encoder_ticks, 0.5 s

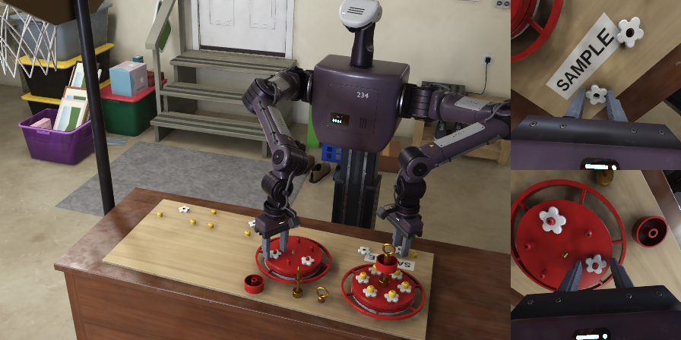R joints 102 2 -123 53 -70 28 83, 613 -64 64, 0 0 -100, 86 -50 0, 48. L joints 111 56 -127 120 -68 0 103, 399 249 26, 0 0 -100, -73 -68 0, 34. Torso joints 826. Base. Camera 1755 374 954, -81 -36 -46, -41 91 1
3204,2069,651,2650,1248,2371,2991,48,3310,2685,603,3411,1279,2054,3220,34,826,0,0,2048

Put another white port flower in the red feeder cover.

3283,2263,673,2877,1238,2320,3040,48,3361,2582,686,3389,1219,2162,3309,0,827,0,0,2048
